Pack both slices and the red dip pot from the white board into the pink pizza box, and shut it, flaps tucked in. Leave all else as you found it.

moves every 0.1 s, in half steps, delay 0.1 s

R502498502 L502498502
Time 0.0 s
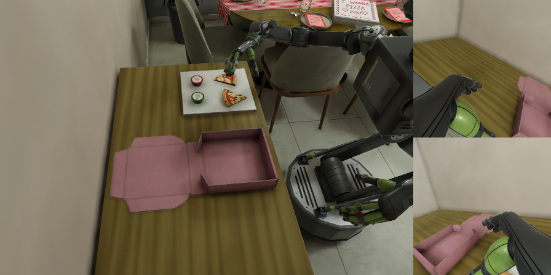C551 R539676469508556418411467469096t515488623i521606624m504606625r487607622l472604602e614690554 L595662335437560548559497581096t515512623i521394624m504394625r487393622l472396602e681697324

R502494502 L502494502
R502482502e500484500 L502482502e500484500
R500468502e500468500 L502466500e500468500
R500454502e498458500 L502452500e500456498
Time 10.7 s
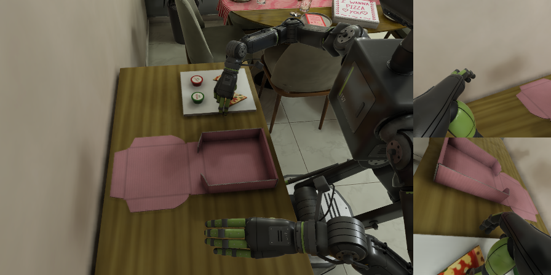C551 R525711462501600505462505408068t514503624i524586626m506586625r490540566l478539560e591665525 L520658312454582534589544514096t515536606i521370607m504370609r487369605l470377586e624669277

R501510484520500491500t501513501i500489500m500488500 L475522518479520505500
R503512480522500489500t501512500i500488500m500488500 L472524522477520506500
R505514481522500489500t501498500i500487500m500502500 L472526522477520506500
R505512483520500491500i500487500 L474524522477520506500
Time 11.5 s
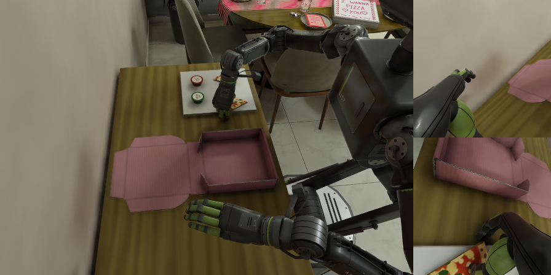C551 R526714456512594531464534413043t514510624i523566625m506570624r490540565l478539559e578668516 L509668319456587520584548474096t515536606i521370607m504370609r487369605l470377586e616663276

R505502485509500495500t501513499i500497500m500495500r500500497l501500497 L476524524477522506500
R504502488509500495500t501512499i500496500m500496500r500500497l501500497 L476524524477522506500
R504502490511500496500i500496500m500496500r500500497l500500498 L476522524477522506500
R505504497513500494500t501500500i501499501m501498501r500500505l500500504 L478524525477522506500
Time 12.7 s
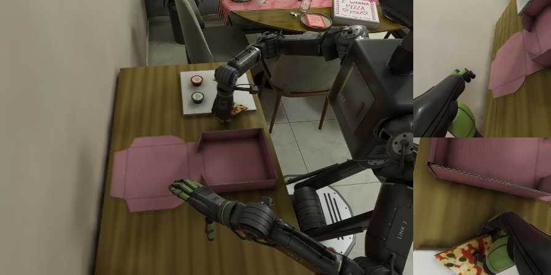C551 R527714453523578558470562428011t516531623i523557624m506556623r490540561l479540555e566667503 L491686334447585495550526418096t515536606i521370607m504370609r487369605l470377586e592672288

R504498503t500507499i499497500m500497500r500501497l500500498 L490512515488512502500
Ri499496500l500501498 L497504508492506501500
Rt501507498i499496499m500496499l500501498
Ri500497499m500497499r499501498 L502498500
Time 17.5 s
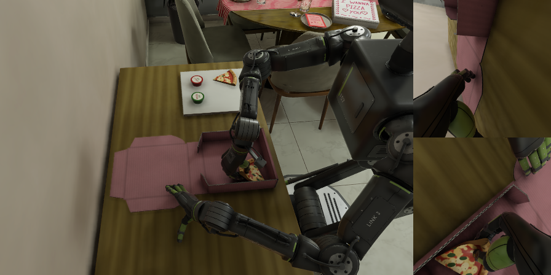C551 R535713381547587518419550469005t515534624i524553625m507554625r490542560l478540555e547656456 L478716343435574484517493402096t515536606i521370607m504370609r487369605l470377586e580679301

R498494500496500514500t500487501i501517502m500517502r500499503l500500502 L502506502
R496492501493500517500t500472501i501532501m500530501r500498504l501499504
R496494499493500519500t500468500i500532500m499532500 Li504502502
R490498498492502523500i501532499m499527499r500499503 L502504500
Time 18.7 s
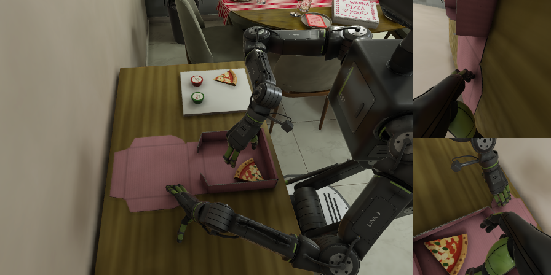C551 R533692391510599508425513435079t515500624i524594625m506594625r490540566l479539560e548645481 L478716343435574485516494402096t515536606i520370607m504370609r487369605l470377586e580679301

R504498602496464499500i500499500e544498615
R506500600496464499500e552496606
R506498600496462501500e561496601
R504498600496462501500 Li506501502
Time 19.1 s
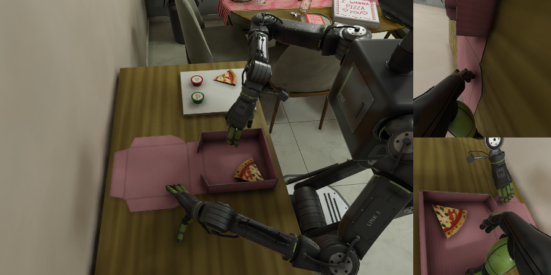C551 R534692410507599507442510419079t515500624i524593626m506594626r490540566l479539560e556645499 L478716343435574485516494402096t515536606i520371607m504370609r487369605l470377586e580679301

R504498600496462501500
R504500600498462500500
R504498602498464500500 Li506501501
R504498602498464502500
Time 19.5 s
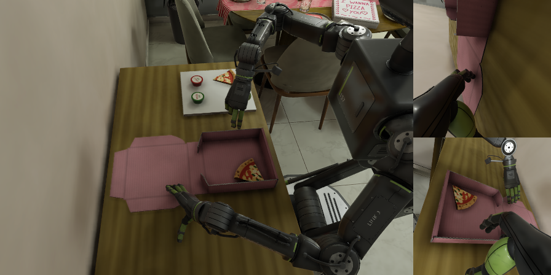C551 R534692432505600506467508406079t515500624i524593625m506594626r490540566l479539560e571645517 L478716343435574484516494402096t515536606i521371608m504370609r487369605l470377586e580679301

R504500600498462502500
R504502600496462501500 Li507500500
R504504600496462501500
R504506600498462502500
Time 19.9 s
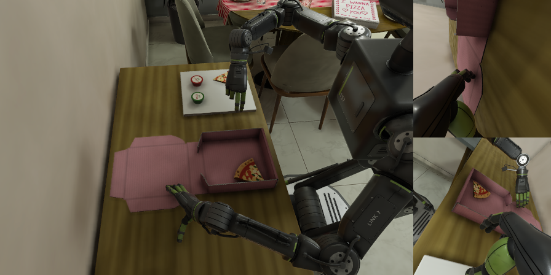C551 R535693456502600504497504400079t515500624i524593625m506594626r490540566l479539560e587645529 L478716343435574484516494402096t515536606i521371607m504370609r487369605l470377586e580679301

R504508600498460502500e526490514
R504510600498462502500
R502512598498462502500
R504514598498462502500
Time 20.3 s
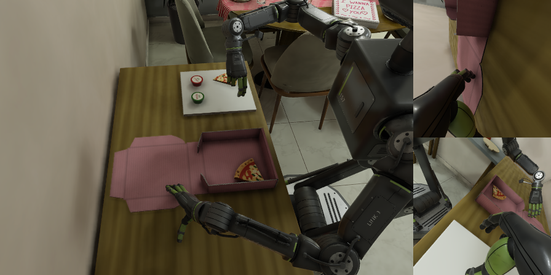C551 R536695475501600502521502402079t515500624i524593625m506594626r490540566l479539560e592643531 L478716343435574484516494402096t515536606i521371607m504370609r487369605l470377586e580679301

R503514594498464502500
R504512578498470500500
R503510557500478500500
R501504529502488500500
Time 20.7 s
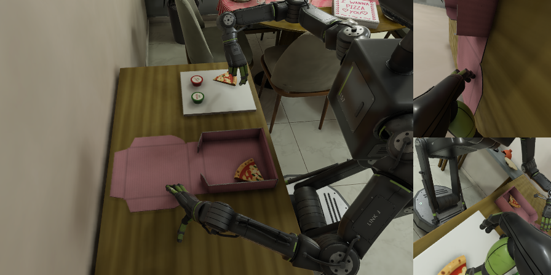C551 R536698495500600499546499411079t515500624i524593625m506594626r490540566l479539560e593644532 L478716343435574484516494402096t515536606i521371607m504370609r487369605l470377586e580679301

R501500508
hold
hold
hold
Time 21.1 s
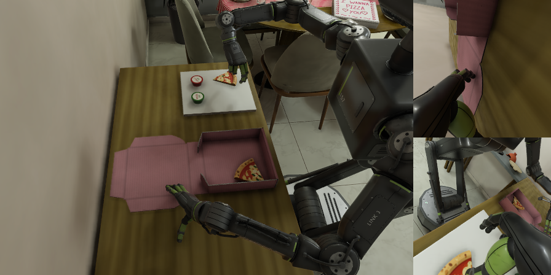C551 R536698496500600500547500412079t515500624i524593625m506594626r490540566l479539560e593645532 L478716343435574484516494402096t515536606i521370607m504370609r487369605l470377586e580679301

hold
R501498494
hold
Li506500500
hold
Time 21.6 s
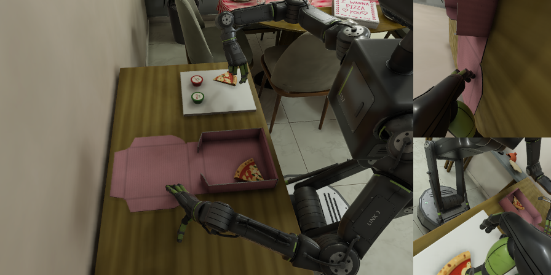C551 R536698496500600500547500412079t515500624i524593625m506594626r490540566l479539560e593645532 L478716343435574484516494402096t515536606i521370607m504370609r487369605l470377586e580679301

hold
R500516500500494500500
R500532500500488500500
R500538500500486500500
R500536500500488500500
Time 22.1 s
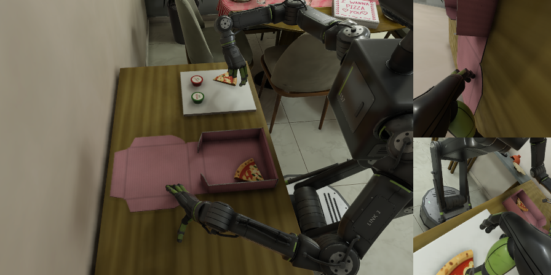C551 R536704496500600500553500415079t515500624i524593625m506594626r490540566l479539560e591647530 L478716343435574484516494402096t515536606i521370607m504370609r487369605l470377586e580679301

R500530498
R500522500500498502500
R502518500
R502516500
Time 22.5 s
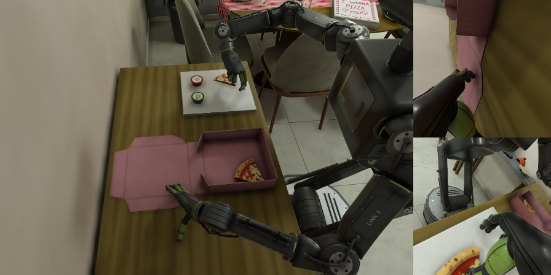C551 R536710496500600499556499417079t515500624i524593625m506594626r490540566l479539560e590649530 L478716343435574484516494402096t515536606i521370607m504370609r487369605l470377586e580679301

hold
R502504498 Li506500501
hold
Rt500501500
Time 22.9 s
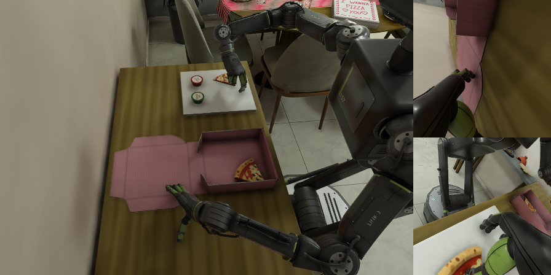C551 R536711496499600500556500417079t515499624i524593625m506594626r490540566l479539560e590649530 L478716343435574484517494402096t515536606i521370607m504370609r487369605l470377586e580679301

R501502496500500498500
R502502476500504498500
R504500452498508498500e498494500
R504500438498512500500e492500497
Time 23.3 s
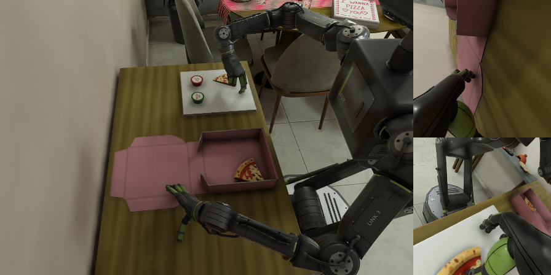C551 R536711491500600500553500415081t516498624i524593625m506594626r490540566l479539560e589649529 L478716343435574484516494402096t515536606i521370607m504370609r487369605l470377586e580679301

R503500432498516500500t499504501e496502497
R503500430498516500500
R503500430498516500500t499505501
R504500428498516498500t499505501 Li506501500
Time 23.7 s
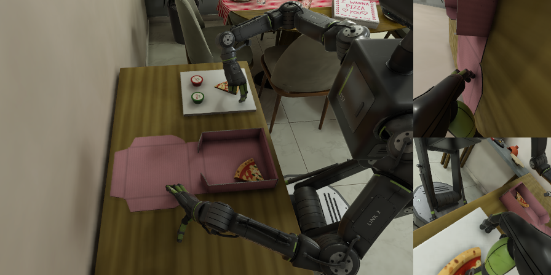C551 R536711477499600501543501410080t515499624i524593625m506594626r490540566l479539560e588649529 L478716343435574484516494402096t515536606i521370607m504370609r487369605l470377586e580679301

R503500430498516498500
R502500436498514500500t500505501
R503500444498512500500t500505500
R503500466 Li506502501
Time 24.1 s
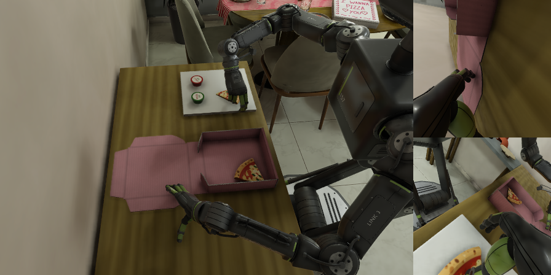C551 R536710463500600501534501406078t515500625i524593625m506594626r490540566l479539560e585651527 L478716343435574484517494402096t515536606i521370606m504370609r487369605l470377586e580679301

hold
Li506502502
Li505502502
R502502498t500508500i500494500m500494500
R503504494506500503500t501512500i500488500m500488500
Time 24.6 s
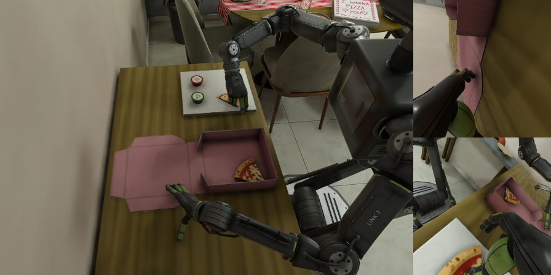C551 R536711462500600501533501406077t514502624i524593625m506594626r490540566l479539560e584651526 L478716343435574484517494402096t515536606i521370607m504370609r487369605l470377586e580679301

R504508490515500507500t501512500
R504508486519500507500t500512500i500489500m500488500 Li505501502
R505508485521500507500t500511500i500488500m500488500
R505510483523498508500t500511500i500488500m500488500
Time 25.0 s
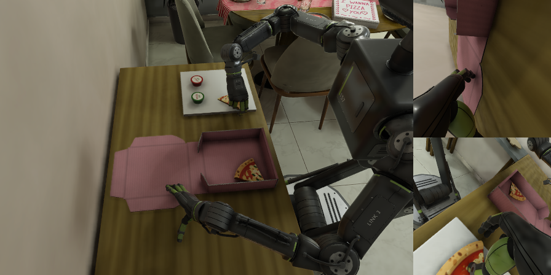C551 R536712461495599512533513406053t515511624i524579626m506580626r490540566l479539560e583651525 L478716343435574484517494402096t515536606i521370607m504370609r487369605l470377585e580679301

R505510481523498508500t500510500i500488500m500487500e474496484
R505510479521498505500t500499500i500491500m501490500e471492481
R505508479519500505500t501505499i500498499m500498499l500500499e473494481 Li505502501
R505506481514500504500t501500500i500495500m500495500l501500500e480502485
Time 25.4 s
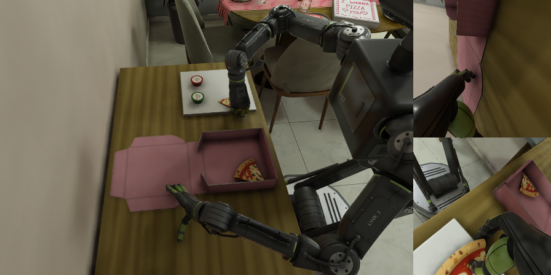C551 R536713457489595530532532411038t515512625i524565625m506565626r490540566l479539560e576649521 L478716343435574484516494402096t515536606i521370607m504370609r487369605l470377585e580679301

R505502485510498504500t500506499i500498499m500498499l501500500
R505502485508498503500t500509499i500496499m500495498r500501498l500500499
R504500486508498503500t500513500i500498500m500498500r500501500l499500500
R504500488510500504500t500514501r500500501l500500501
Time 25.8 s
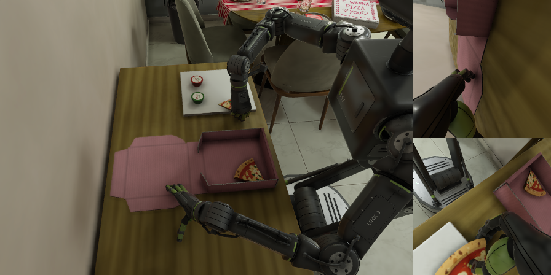C551 R537714454486592536532539414029t515518624i524562625m506561624r490540565l479539559e573650518 L478716343435574484516494402096t515536606i521370607m504370609r487369605l470377585e580679301

R504502490512500504500t500503500i500501501m500501501r500500501l500500501
R503502494514498504500t501509498i499496499m500495499r500500499l501500499
R502502498515500505500t501515497i499492499m500492498r500500497l501500497
R502502500517500507500i499492498m500492498 Li505502502
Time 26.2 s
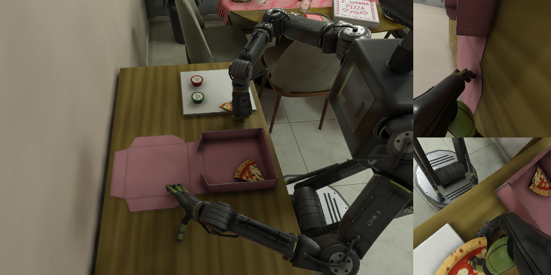C551 R537714453483587546531549418020t515523624i523559625m506558624r490540565l479539559e569649515 L478716343435574484516494402096t515536606i521370607m504370609r487369605l470377585e580679301

R502502500519500507500r500500497l501500497
R502502502519500507500t501510498i500496499m500497499r500500497
R502502502517500507500l500500498
R502500502512500504500t501509498i500497500m500496500r500500497l500500498 Li505503502
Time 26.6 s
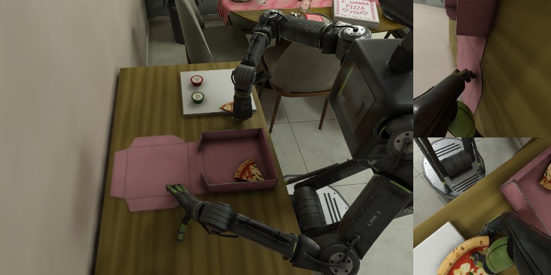C551 R537714454478579557528561426009t515529624i523554624m506553623r490540561l479539556e566649511 L478716343435574485516494402096t515536606i521370607m504370609r487369605l470377585e580679301

R502498502l500500498
R502496502t500505499m500498500r500501497l500501498
Rt500504500i500498500l500501498
Rt500502500i500499500m500499500l500501499
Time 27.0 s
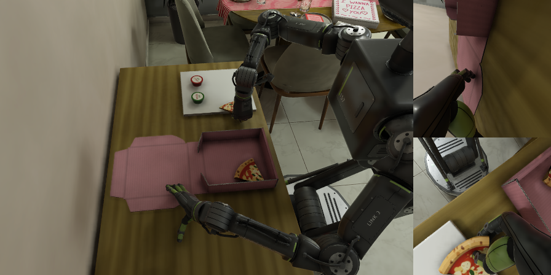C551 R537713454478578559528563427007t515530624i523553625m506552624r490541558l479540553e565649511 L478716343435574485516494402096t515536606i521370607m504370609r487369605l470377585e580679301

Rt500501500r499501501l500500501
Rr500500503l500500502
Ri500499500m500499500l500499503
Rr500500503l501499503
Rt500501500r500500503
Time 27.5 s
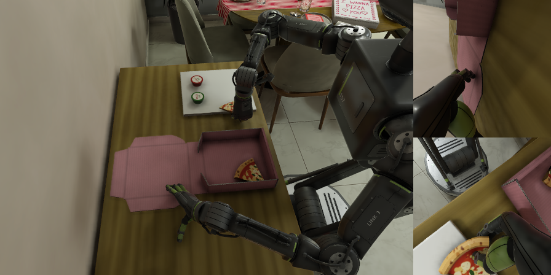C551 R537713454478578559528563427008t515529624i523553625m507552625r490541561l478540556e565649511 L478716343435574485516494402096t515536606i521370607m504370609r487369605l470377585e580679301

Rl501500502
R502498502r500500502
Rl500500501
Rl500500501
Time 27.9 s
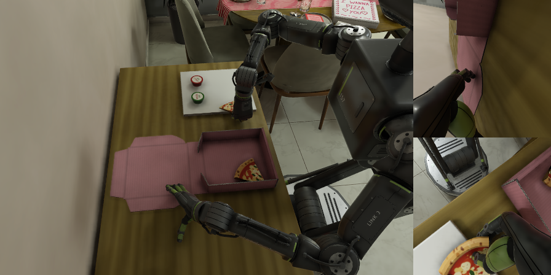C551 R537713454478578559528563427009t515529624i523553625m507552625r490541563l479539557e565649511 L478716343435574485516494402096t515536606i521370607m504370609r487369605l470377585e580679301

Rr500499501
hold
R500492500t500504499i500499500m500498499
R500476500t500505499i500498500r500501498l500500499
R501458496498504500500l500500498
R502444488498512500500t500505499r500500497
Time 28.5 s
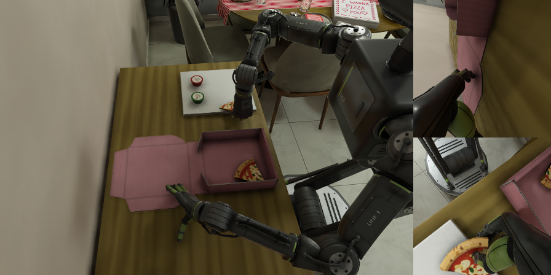C551 R537709454478578558527562427007t515530624i524552625m507552625r490541563l479539557e565647511 L478716343435574485516494402096t515536606i521370607m504370609r487369605l470377585e580679301

R501432480496518499500m499498499r500500498l500501498
R501424470494526499500e482464483
R498422461494532499500m499497500
R494426452494534499500i499498499m500498500
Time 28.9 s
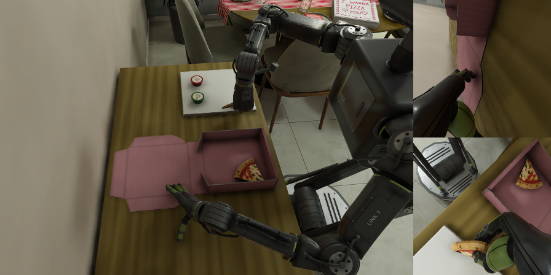C551 R537693448489580558513559421005t515531624i524552625m506551624r490541561l478540555e562640508 L478716343435574484516494402096t515536606i521370607m504370609r487369605l470377585e580679301

R485440441496536497500
R473458431498538500500m500498499
R464476423498536500500
R459488416498536500500
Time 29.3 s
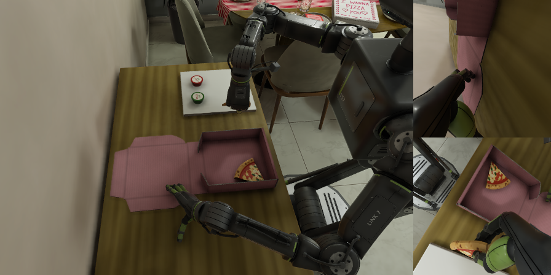C551 R532684433506582557492557419005t515531624i523552625m506550625r490541561l478540555e554637496 L478716343435574485516494402096t515536606i521370607m504370609r487369605l470377585e580679301

R457494416500536500500
R457496416500536502500
R462500423500536502500e476490421 Le498500500
R469506430500536502500
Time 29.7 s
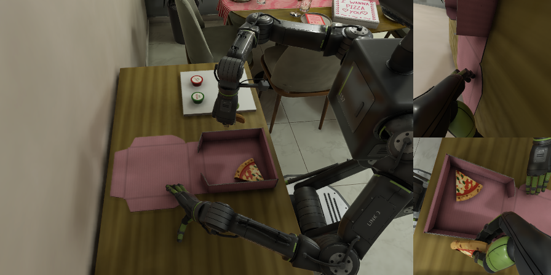C551 R523684415521582553470558424005t515531624i523552625m506550625r490541561l478540555e547635478 L478716343435574485516494402096t515536606i521370607m504370609r487369605l470377585e580679301

R479512442500536502500
R489520456500536500500
R494524463500538500500
R496526465500538502500
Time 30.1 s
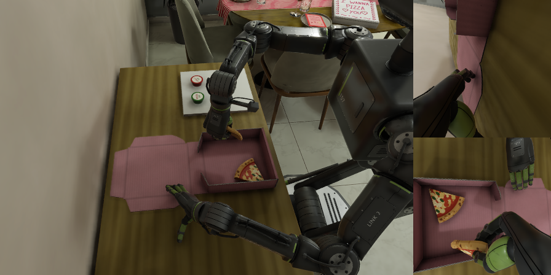C551 R520687405534581547453558434005t515531624i523552625m506550625r490541561l478540555e545636469 L478716343435574485516494402096t515536606i521370607m504370609r487369605l470377585e580679301

R495530467500532502500
R496542475500526502500 Li505504503
R495550481498516500500
R494554489498508500500
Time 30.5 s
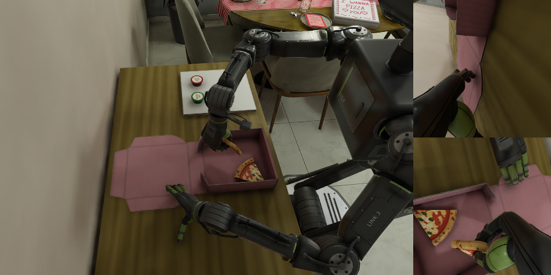C551 R519695398543582538438557446005t515531624i523551625m506550625r490541561l478540555e545640463 L478716343435574485516494402096t515536606i521370607m504370609r487369605l470377585e580679301

R491550491
R485544490500500502500
R485538490497498504500e501510482
R489534492495500507500i500498500e501512494
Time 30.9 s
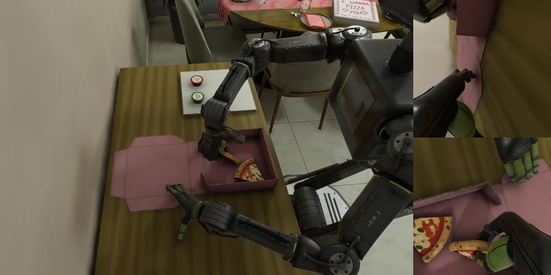C551 R516707394543582537438557446005t515531624i523551625m506550625r490541561l478540555e545647458 L478716343435574485516494402096t515536606i521370607m504370609r487369605l470376585e580679301

R493528495492500509500
R496528497492500509500t501504499
R500520500495500507500
R500508502 Li505504503
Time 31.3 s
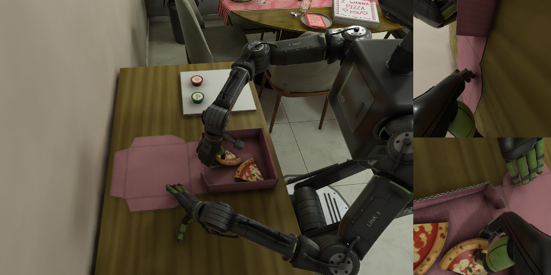C551 R515713393539586533435551444005t515531624i524551626m506551625r490541561l478540555e546649459 L478716343435574485516494402096t515536606i521370607m504370609r487369605l470376585e580679301

hold
hold
Li505505503
R502498500497500504500t500501500i500501500m500502500
R500496500492500509500t500490501i501515502m501517502r500500502l500500501
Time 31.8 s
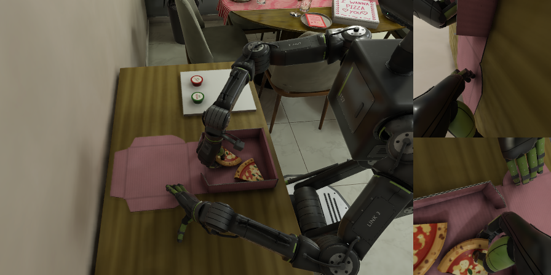C551 R515713393537587532434549444005t515531624i524552626m506551625r490541561l478540555e546650460 L478716343435574485516494402096t515536606i521370607m504370609r487369605l470376585e580679301

R498494500490500513500t500476501i502533501m501532501r499500503l500500502
R498492500488500512500t500473500i501532500m500534500r499501503
R494496497485500518500i500532498m500527499r500500502l500500502 L502504498
R491502494480500523500i500526498m499521499r500500502
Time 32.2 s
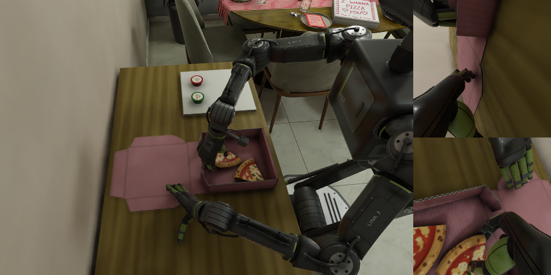C551 R513712392527593524429536439058t515506625i524577626m506581625r490541564l478540558e546650466 L478716343435574484516494402096t515536606i521371607m504370609r487369605l470376585e580679301

R495480495480494521500i499524497m499518499
R504438501483482516500i499519497m499514499r500499501l501499501e503478543
R507406517488472514500i499502500m500501500e504456553
R508406540490470515500i500493502m501494501
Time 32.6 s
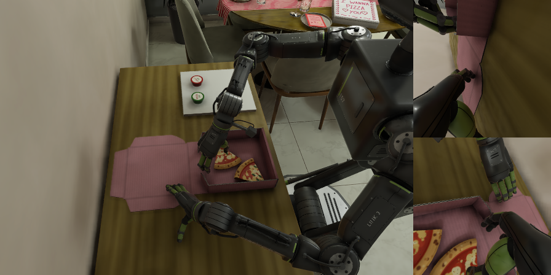C551 R512703391514598514432520430082t515503624i523601623m506599624r490540566l478540559e547649473 L478716343435574485516494401096t515536606i521370607m504370609r487369605l470376585e580679301

R503432567495476515500i501490502m501492501 Li505504504
R497466593499484516500l500500501
R493492606504490515500
R492500610504490513500
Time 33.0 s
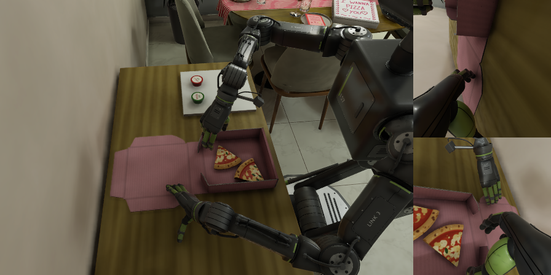C551 R511692410498599514442510419073t515503624i524591625m507591625r490540566l479539560e553643495 L478716343435574485516494401096t515536606i521370608m504370609r487369605l470376585e580679301

R490498610504490515500e551494585
R492498612506492515500e556494580
R492498610506492515500e559498572
R491500608504492515500e565498571 Li505504502
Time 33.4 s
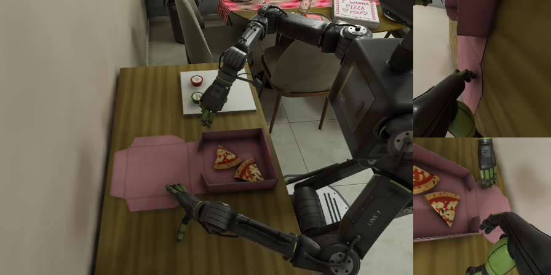C551 R509692434486598516447507415073t515503624i524591625m507591625r490540566l478539560e566642512 L478716343435574485516494401096t515536606i521370608m504370609r487369605l470376585e580678301

R490502610504492515500e568498566
R493502608506492515500e568498558
R493502608506492515500e567500549
R491504608506492515500e566500543
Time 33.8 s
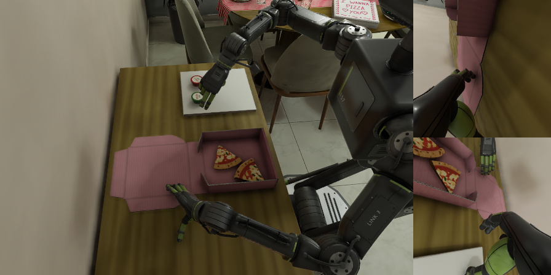C551 R506693458474595518452504412073t515503624i524591625m507591625r490540566l478539560e581642525 L478716343435574485516494401096t515536606i521371607m504370609r487369605l470376585e580679301

R491508608504492515500e563494537 Li505503502
R493512608504490515500
R491512608505492517500
R491514606505492517500
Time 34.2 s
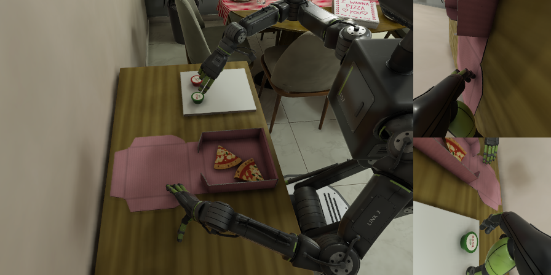C551 R504695481462591519457501410073t515503624i524591625m507591625r490540566l478539560e594641533 L478716343435574485516494402096t515536606i521371607m504370609r487369605l470376585e580679301

R493512596506492515500 Li504502502
R494510574504494511500
R497506546503496507500
R499500520
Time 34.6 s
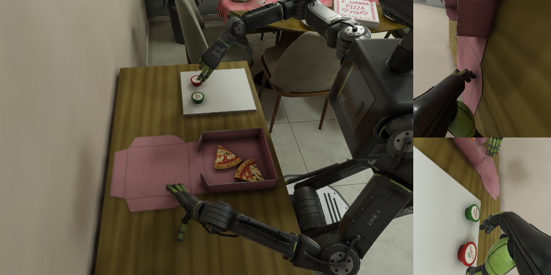C551 R502697498454587519461499408073t515503624i524591625m507591625r490540566l478539560e601642535 L478716343435574485516494402096t515536606i521371607m504370609r487369605l470376585e580679301

hold
R501498496
Li504502501
hold
